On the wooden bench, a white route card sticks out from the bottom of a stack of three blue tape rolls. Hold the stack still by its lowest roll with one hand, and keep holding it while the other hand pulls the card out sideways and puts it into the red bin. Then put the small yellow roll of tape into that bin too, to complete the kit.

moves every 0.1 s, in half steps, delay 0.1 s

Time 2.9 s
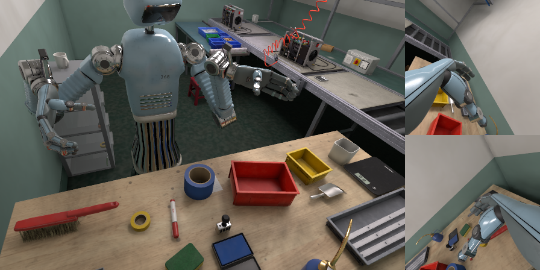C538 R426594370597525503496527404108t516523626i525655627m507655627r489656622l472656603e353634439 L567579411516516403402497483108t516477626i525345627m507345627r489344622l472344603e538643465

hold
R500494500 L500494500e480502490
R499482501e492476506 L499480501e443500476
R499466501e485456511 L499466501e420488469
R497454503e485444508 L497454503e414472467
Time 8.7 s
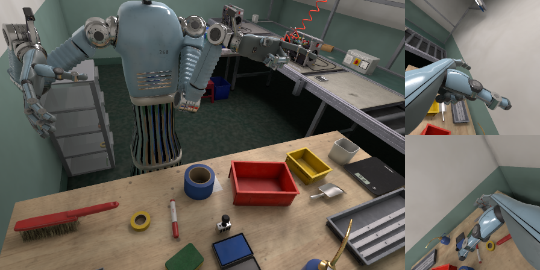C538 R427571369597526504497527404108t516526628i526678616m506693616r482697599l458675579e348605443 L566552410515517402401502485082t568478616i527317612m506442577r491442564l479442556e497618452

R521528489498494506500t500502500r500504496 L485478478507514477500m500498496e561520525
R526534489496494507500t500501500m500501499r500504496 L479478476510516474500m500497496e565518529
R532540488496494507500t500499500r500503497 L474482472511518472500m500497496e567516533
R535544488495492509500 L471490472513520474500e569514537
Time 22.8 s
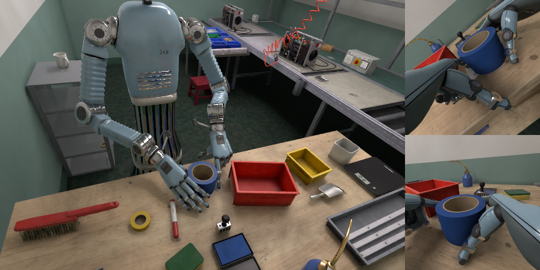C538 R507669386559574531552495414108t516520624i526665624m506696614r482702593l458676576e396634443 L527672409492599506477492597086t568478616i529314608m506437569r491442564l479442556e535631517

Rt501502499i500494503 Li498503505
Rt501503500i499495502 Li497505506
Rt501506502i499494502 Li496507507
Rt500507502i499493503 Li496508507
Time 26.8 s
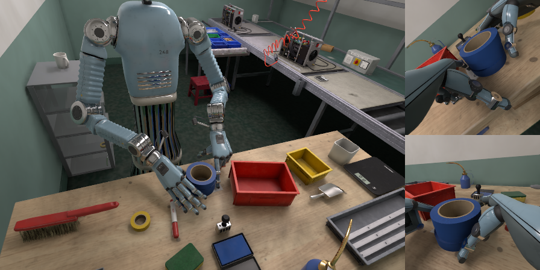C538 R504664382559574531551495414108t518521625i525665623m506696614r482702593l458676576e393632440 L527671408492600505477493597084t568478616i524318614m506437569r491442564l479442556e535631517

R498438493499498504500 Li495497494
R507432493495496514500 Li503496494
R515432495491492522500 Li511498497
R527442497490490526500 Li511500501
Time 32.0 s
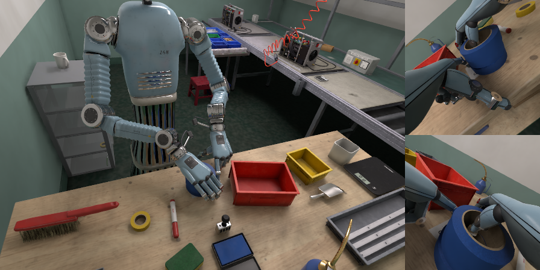C538 R520666379524597505568486428042t516560627i525618628m507619627r489619622l472622606e411626427 L527672409492599506477492597085t568478616i534315608m506437569r491442564l479442556e535631517

Li492502504
Rt500504499i500495499m500495500r500495500l500495500 Li489504506
Li489504505
Rt500505499i500495500m500495500r500495500l500495500 Li490506506
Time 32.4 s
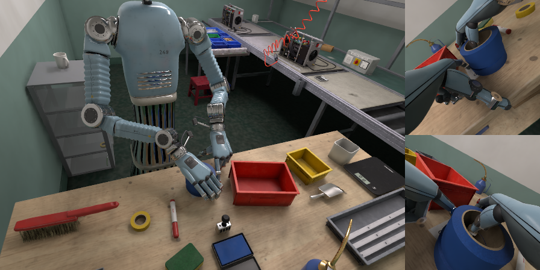C538 R520666379524597505568486428035t516563627i525614627m507615627r489615622l472618606e411626427 L527672409492599505477493597085t568478616i523316612m506437569r491442564l479442556e535631517

Rt500505499i500495500m500495500r500495500l500495500 Li495506505
Rt500505502i500495501m500495500r500495500l500495500 Li502505503
Rt500505500i500495500m500495500r500495500l500495500 Li510500499
Rt500505499i500495500m500495500r500495500l500495500 Li511497496
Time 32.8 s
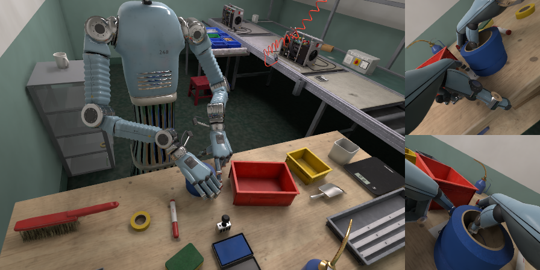C538 R520666379524597505568486428022t516570628i525608628m507609627r489609622l472612606e411626427 L527672409492600505477493597084t568478616i523318613m506437569r491442564l479442556e535631517

Ri500495500m500495500r500495500l500495500 Li511498496
Ri500495500m500495500r500495500l501495500 Li509500497
Rt500500501i500501500m500495500r500495500l501495500 Li503502500
Rt500496501i500501500m500495500r500495500l500495500 Li495502504
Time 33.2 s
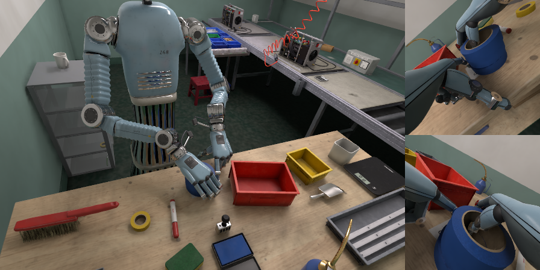C538 R520666379524597505568486428014t516573627i525604628m507603627r489603622l473605606e411626427 L527672409492599506476492597085t568478616i535316609m506437569r491442564l479442556e535631517

Rt500507498i500498499m500500499r500495500l500496500 Li489503506
Rt500512497i499494499m500500499r500497500 Li489504506
Rt501515495i499493498m500499499 Li489505506
Ri499493499m499496499r500498500 Li491505505
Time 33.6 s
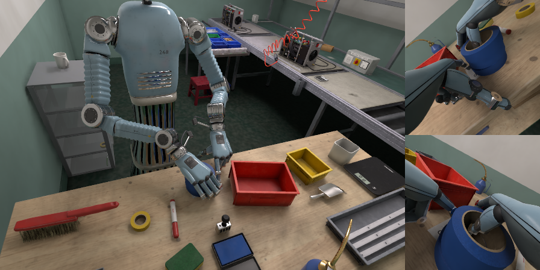C538 R520666379524597505568486428011t516576627i525604627m507604627r489599622l473602606e411626427 L527672409492600505477493597084t568478616i524317613m506437569r491442564l479442556e535631517

Li495504503
Rr500498499 Li502500499
Ri499492498m500496499 Li510496495
Li511496495
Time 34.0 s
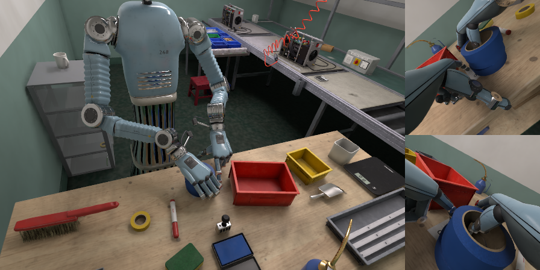C538 R520666379524597505568486428011t516577626i525604627m506604627r489599622l473602606e411626427 L527672409492600505477493597085t568478616i524316611m506437569r491442564l479442556e535631517

Li512497495
Li509500498
R500496497504500504500 L499502499503500500500i501503502
R498494496509500508500 L499504499504500501500i494503504
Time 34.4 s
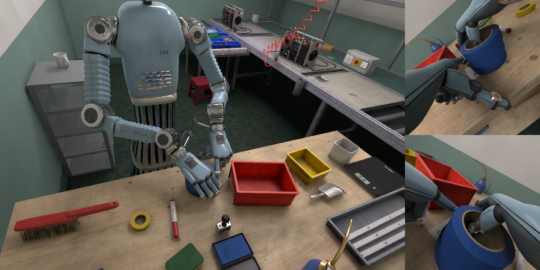C538 R520666379523597506568488428011t516577626i525604627m506604627r489598622l473602606e411626426 L527672409492599507476492597086t568478616i536314607m506437569r491442564l479442556e535631517

R497494492509500508500 L499506499i488505507
R497494489507500507500 L500508500504502501500i489505506
R495496488506500505500 Li489507507
R497496489 Li491510509
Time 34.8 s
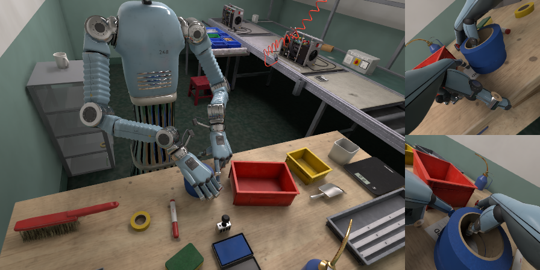C538 R519665377518598511569496427011t516576626i525604627m506603627r489598622l473602606e412622422 L526672408491599507478491597086t568478616i523314610m506437569r491442564l479442556e536631516

R497496492501500501500 L502512507507498501500i496512510
R497496495 L501512511507496501500i503511509
L500514516507494501500i509509507
L497514519i510507505
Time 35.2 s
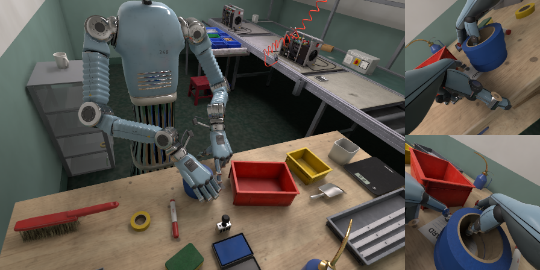C538 R519665376518598512569496427011t516576626i525604627m506603627r489599622l473602606e412622422 L527672409491599506476493597084t568478616i524317612m506437569r491442564l479442556e535632517

L494514522509496502500i510506504
L491512522509496502500i508507504
L492510525507494501500i502508505
L492510525507494501500i495508507
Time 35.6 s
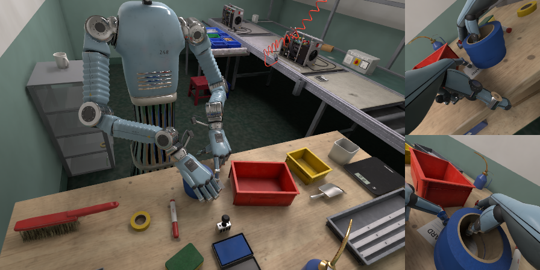C538 R519665376518598512569496427011t516576626i525604627m506603627r489599622l473602606e412622422 L526672412491599505472492596084t568478616i535317611m506437569r491442564l479442556e532633520

L492510527507494501500i488508508
L493510532508492499500i489506507
L495512533508492499500i489506507
L495512536509490502500i490506506
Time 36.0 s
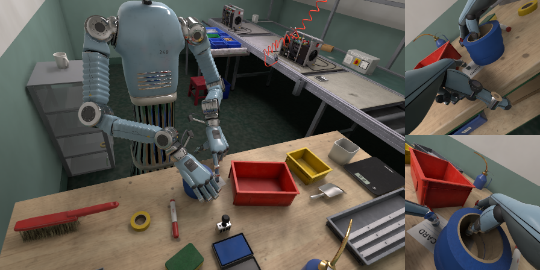C538 R518665376518598512569496427011t516576626i525604627m506603627r489599622l473602606e412622422 L524672418491599505468492594085t568478616i524316612m506437569r491442564l479442556e529633525

L495512539509488502500i495508506
L497512540507488501500i502505504
L495512541509488502500i510503502
L497512543509486502500i511502500
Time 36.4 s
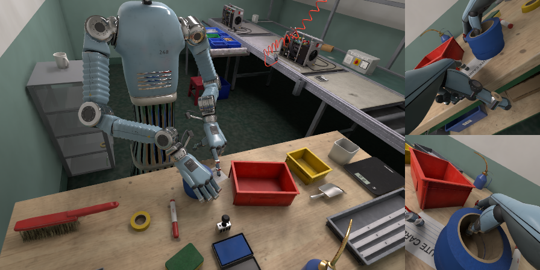C538 R519665376518598512569496427011t516576626i525604627m506603627r489599622l473602606e412622422 L523672425490599504460492591086t568478616i524314610m506437569r491442564l479442556e524634532

L497510546507486501500i511503501
L496508547506486502500i507506504
L496506544506486502500i499509508
R500500500 L497506543506486502500i490511510
